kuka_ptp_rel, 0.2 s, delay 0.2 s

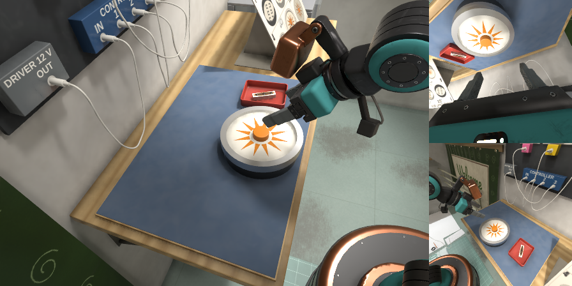R joints 19 -29 117 -7 49 10, 479 -164 218, 60 -30 -74, 45 89 0, 80. Camera 508 247 580, 17 -64 -75, -98 -18 -7

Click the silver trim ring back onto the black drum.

END
